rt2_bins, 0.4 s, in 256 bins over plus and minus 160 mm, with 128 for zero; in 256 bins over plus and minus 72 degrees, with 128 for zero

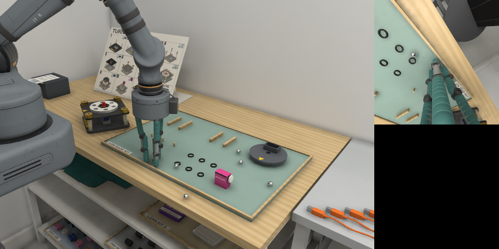R 389 -59 826, 0 0 -100, -100 -9 0, 26. Camera -171 -648 1319, 69 58 -43, 64 -77 1

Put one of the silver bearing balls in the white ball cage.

0 128 128 128 128 128 128 255
